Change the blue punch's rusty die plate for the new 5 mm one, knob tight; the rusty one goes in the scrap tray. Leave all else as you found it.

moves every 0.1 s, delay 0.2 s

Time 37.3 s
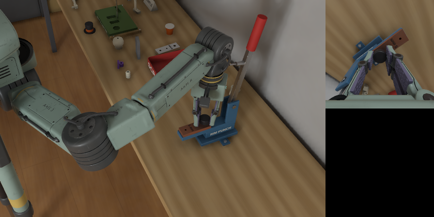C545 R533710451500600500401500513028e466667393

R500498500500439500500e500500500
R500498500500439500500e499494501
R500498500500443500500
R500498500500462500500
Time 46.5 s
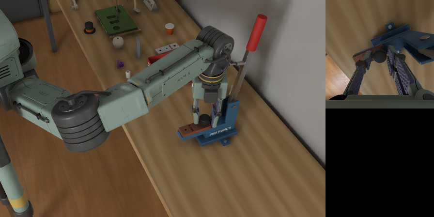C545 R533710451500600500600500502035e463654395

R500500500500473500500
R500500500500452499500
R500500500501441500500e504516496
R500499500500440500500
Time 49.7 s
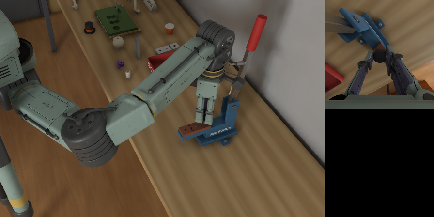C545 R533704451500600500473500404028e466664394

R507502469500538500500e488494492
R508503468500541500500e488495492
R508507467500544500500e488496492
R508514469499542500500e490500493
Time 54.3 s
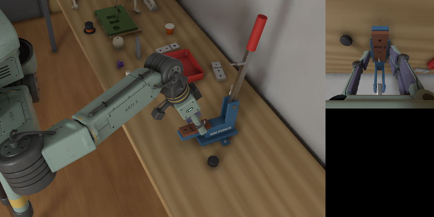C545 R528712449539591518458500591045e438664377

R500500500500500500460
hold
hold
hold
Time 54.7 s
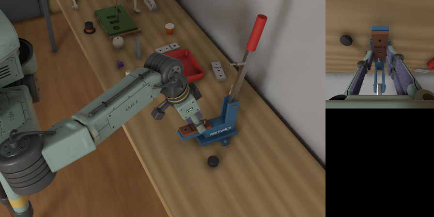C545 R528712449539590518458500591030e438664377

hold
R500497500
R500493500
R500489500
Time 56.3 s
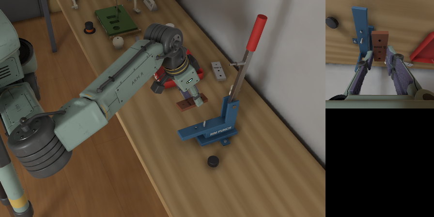C545 R525700465535591521447500585029e446657383

R491501551501488501500
R491501551501488501500
R491500551500488500500e529497528
R491500552501488499500e527495531
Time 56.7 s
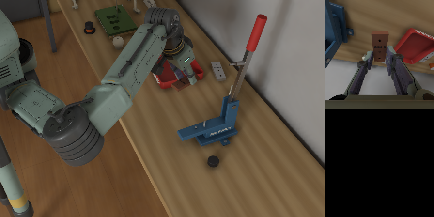C545 R522701487530591527433500574029e461659392

R491500553501488499500e527496533
R491503551501489499500e526500533
R491508548501489499500e524503532
R493515537501491499500e518507524
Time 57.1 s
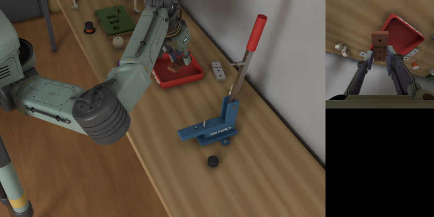C545 R518701509525591532421500561029e474658405

R496521523501495500500e512509514
R498523511501498500500e507510506
R499518503501499500500e503508500
R500510500
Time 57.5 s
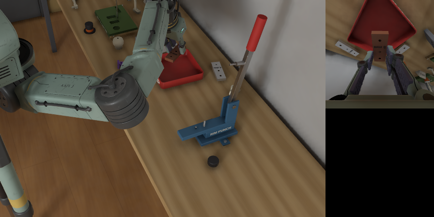C545 R515707526522591536414500551029e482660416

R500504499
R500500500
R500499500
hold
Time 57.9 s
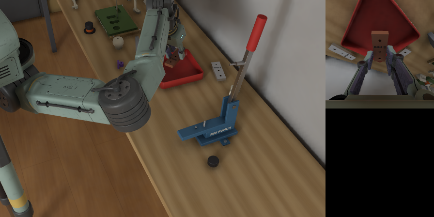C545 R515713526521591537413500550029e483662416

R500503500
R500510500
R500516500
R500518499
R500515499
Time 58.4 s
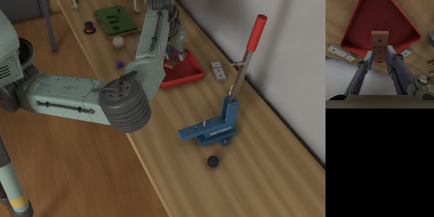C545 R515715527521591537414500550029e483663416

R499511500
R500508500e500500500
R500507500
R500505499
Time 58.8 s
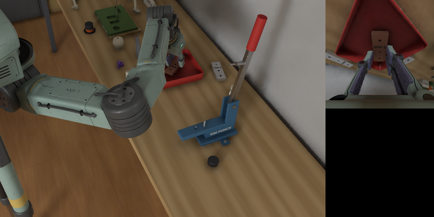C545 R515721526521591537413500550029e484667415

hold
hold
R500501500500500500515
hold
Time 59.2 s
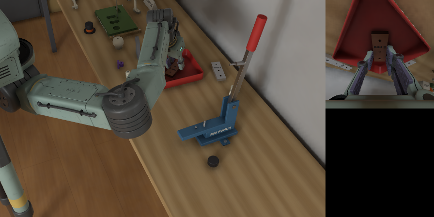C545 R515724526521591537414500550029e484667415

hold
hold
hold
hold
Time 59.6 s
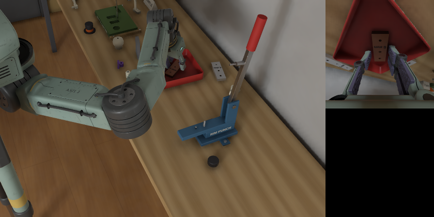C545 R515724526521590537414500550044e484667415

R500499501
R500493500
R501484500500501500500
R503474499501507501500
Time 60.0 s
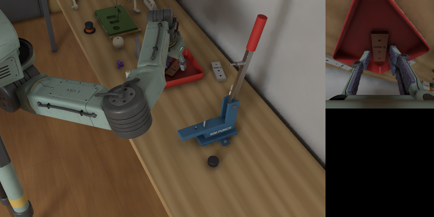C545 R515723526521591537413500550045e484667415

R507468500502514501500e495479503
R514472499505525502500e494477504
R519481498508534504500e498489504
R522488498510539504500e503502504
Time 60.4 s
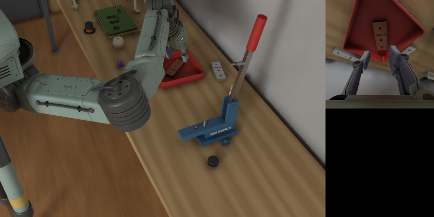C545 R517712526525590536422497562045e483662416

R523492498512540504500e503502505
R522495498513539505500e502498505
R523496497514540506500e502495507
R522497497513539509500e504497510
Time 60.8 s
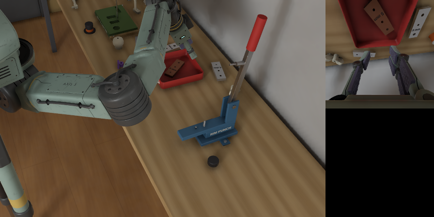C545 R527707525539587531468481593045e483660418

R521498498513538511500e505498512
R521499497512539514500e506498516
R521499497511539516500e508499520
R520499497508538518500e509500523
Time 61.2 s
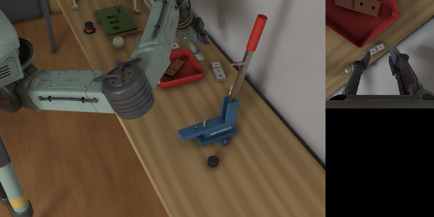C545 R536706524543587524526463589045e485658422

R519501498506538520500e510500528
R520503498503538521500e511501534
R519505498500536520500e511503538
R516508498497530518500e509504538
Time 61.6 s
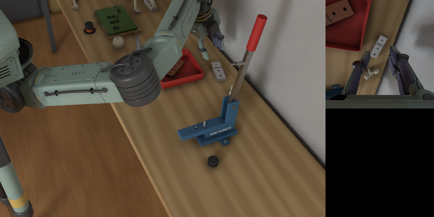C545 R545706523527595514578470554045e489658431

R513511498495523515500e508508536
R509512498495514511500
R505512499496506508500
R503507499498502504500
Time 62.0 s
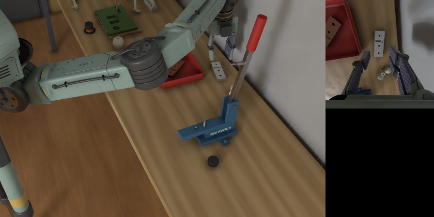C545 R551710522505600503598494519045e493661447

R501502500
hold
hold
R500506499
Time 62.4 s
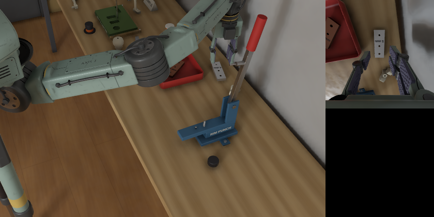C545 R552712522500600500599500516045e494663453

R500513498
R500520498
R499523498
R499521498
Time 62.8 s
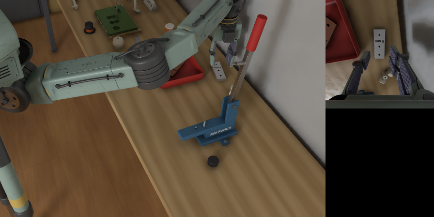C545 R552716521500600500599500516045e495664452

R500517498e501505496
R500512499
R500509500
R500506501
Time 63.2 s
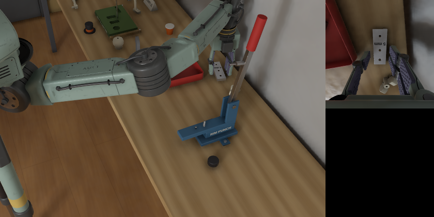C545 R552724520500600500599500516045e495668450

hold
hold
hold
R500500500500500500460
R500500500500500500460
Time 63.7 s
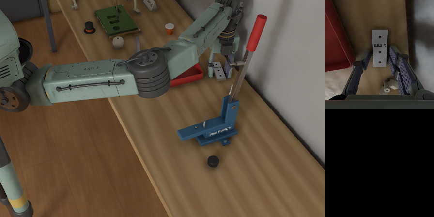C545 R552726520500600500599500516045e496669449

R500500500500500500460
R500500500500500500463
hold
hold
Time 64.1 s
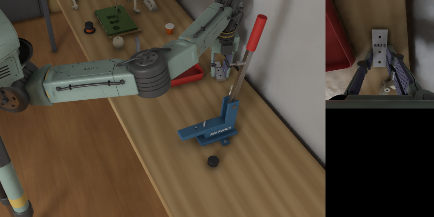C545 R552726520500600500599500516030e496669449

hold
hold
R500495500
R500488500
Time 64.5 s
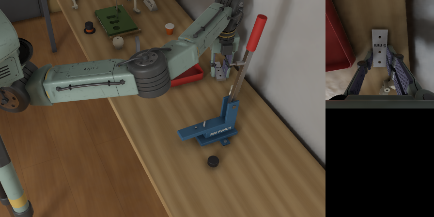C545 R552726520500600500599500516029e496669449

R499477499501497499500
R499467496501492497500
R496460489501483494500e492478482
R493458481501474491500e488475469
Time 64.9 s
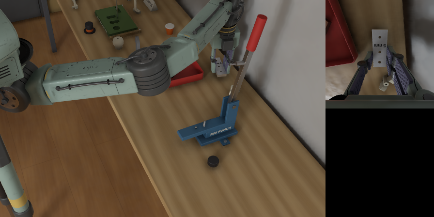C545 R551720520501600501598498519029e495668449

R488464469500468490500e484480455
R484476458497465489500e480487444
R481488451495465490500e477493441
R480494449493466491500e474497443
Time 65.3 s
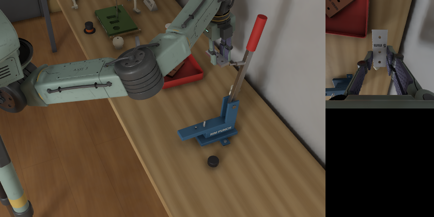C545 R547704510515599504582486555029e490658437

R480497449492467491500e471501446
R480498447490467491500e467503447
R481498448490467494500e467506453
R482498448489467496500e466508457
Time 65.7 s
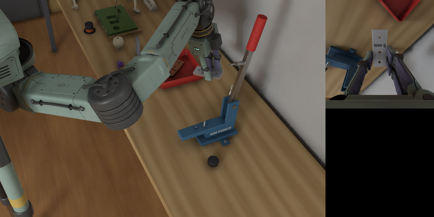C545 R539702489528596504543484589029e479657412

R484499447489467501500e469511464
R487501446489467508500e477511475
R491503451490469515500e488510486
R496505458493474520500e501507498
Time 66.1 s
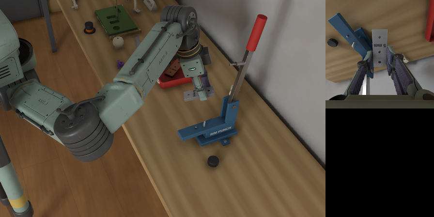C545 R531701467529596503495498600029e464660394

R499507469495481519500
R502511482497488513500
R502512491498494507500
R501511497
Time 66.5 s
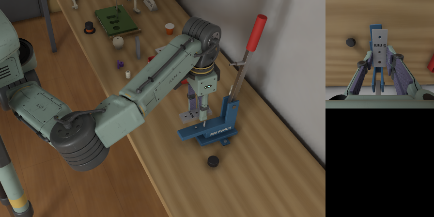C545 R529703451504600501462501592029e462663390

R501507499
R500504500500500500500
R500501500
hold
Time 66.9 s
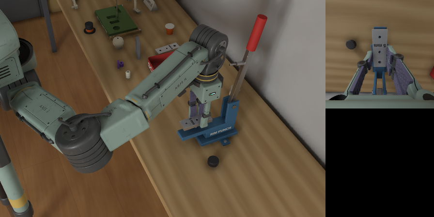C545 R530707450500600500459500591029e464666391

hold
R500500500
R500502500
R499504500
R499505500
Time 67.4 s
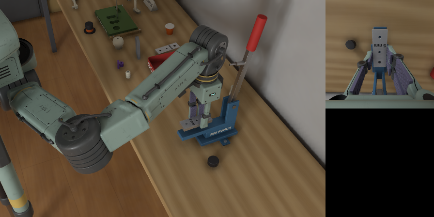C545 R530708450500600500458500591029e464666391

R500505500
R500504500
R500504500
R500504500
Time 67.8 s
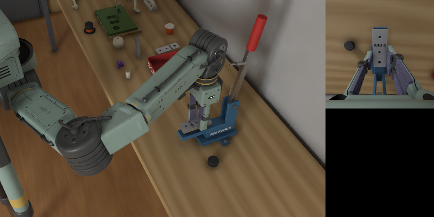C545 R530710450500600500459500591029e464668391

R500505500
R500505500
R500504500
R500504500
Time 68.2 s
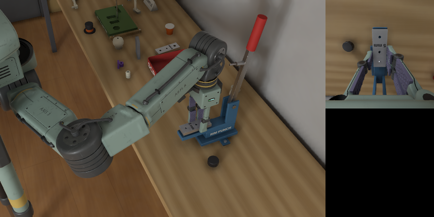C545 R530712450500600500459500591029e464669390

R500503500
hold
hold
R500501500500500500515
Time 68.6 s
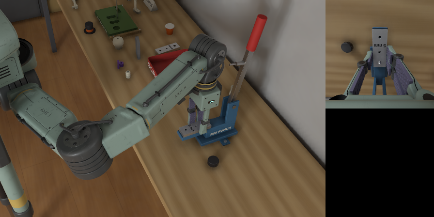C545 R530714450500600500459500591029e464670390

hold
hold
hold
hold
hold
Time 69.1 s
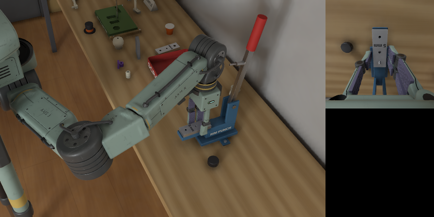C545 R530714450500600500459500591041e464670390

R500496500e499494501
R500490500
R501484498500496500500
R502480494500490500500
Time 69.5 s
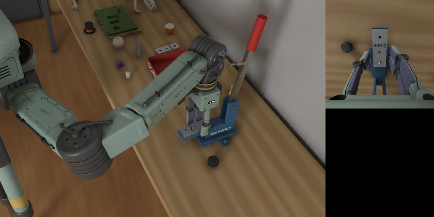C545 R530714450500600500458500591045e464669390

R505484488500481500500e496488500
R508492482500471500500e493488498
R509499478500465500500e495497497
R510501478500463500500e498507496
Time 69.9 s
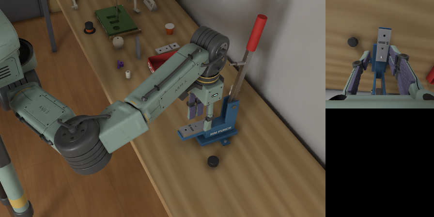C545 R531707447500600500446500584045e463666391

R510501478500462500500e496500497
R510500478500462500500e495494498
R509502477500462500500e496500497
R509507478500464499500e499508496
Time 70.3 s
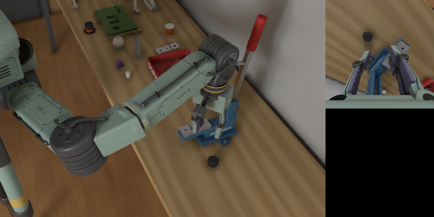C545 R535707438500600500411500545045e461665389

R508515483500471499500e499513495
R505522490499482500500
R502524495499491500500
R500518499
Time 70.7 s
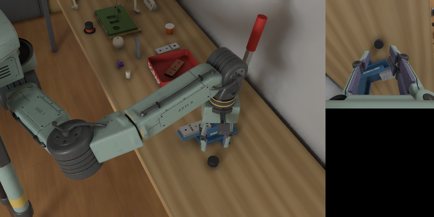C545 R538709429500600501400500496045e460668388

R499510500
R500504500
hold
hold
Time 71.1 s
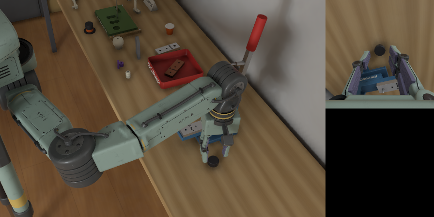C545 R539717428500600500401500488045e460672386

hold
R500505500
R500511499
R500516499
R500516499e499507498
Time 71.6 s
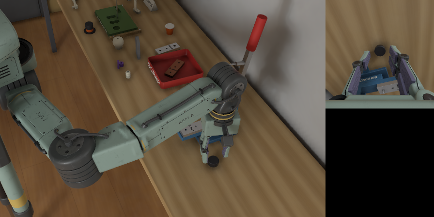C545 R539718428500600500401500488045e460673386

R500513500e499502499
R500510500
R500505500
hold
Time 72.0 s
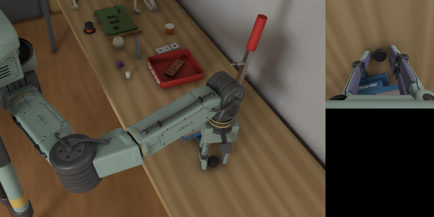C545 R539724427500600500401500488045e460675386

hold
R500500500500500500460
R500500500500500500460
R500500500500500500460
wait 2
R500500500500500500460
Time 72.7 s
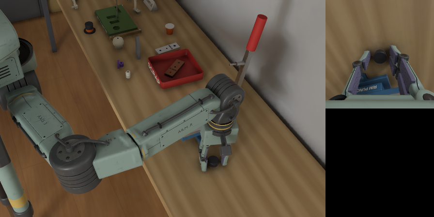C545 R539726427500600500401500488045e459676385

R500500500500500500463
hold
hold
hold
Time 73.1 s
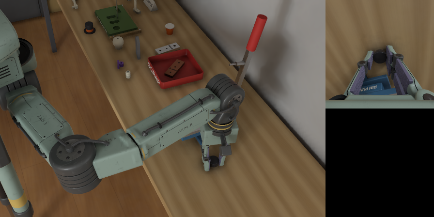C545 R539726427500600500401500488029e459676385

R500499500
R500494500500497500500
R500486500500493500500
R500476501500488500500
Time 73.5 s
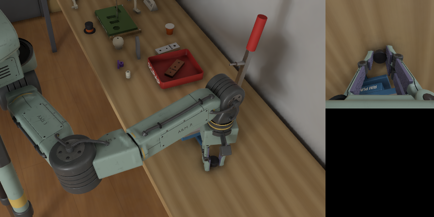C545 R539726427500600500401500488028e459676385

R500469501500483500500
R499463504500477500500e502481506
R498461508500471500500e500470508
R496472518500467500500e502475509
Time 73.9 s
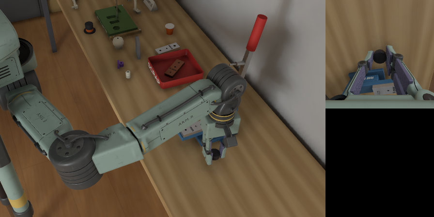C545 R539717428500600500404500472028e460673386

R494486528500464500500e506490508
R492496533500463500500e509501507
R492500534500463500500e511504508
R492501530501467501500e511505508
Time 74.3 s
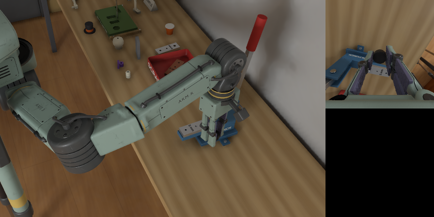C545 R537705435500600500427500432028e461664390

R494501525501473501500e510504507
R496502519500480500500e507502505
R497503514500486500500e503496504
R498506508501492500500e499493502
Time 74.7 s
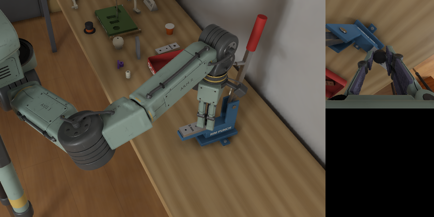C545 R534705448500600500467500406028e465665393

R499506503e497493500
R500504500
R500502500500500500500
hold
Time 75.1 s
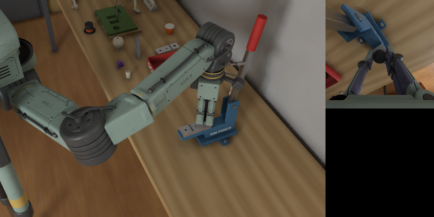C545 R533707452500600501481500402028e466663394

R500500500
hold
R500501499
R500503499
R500505500
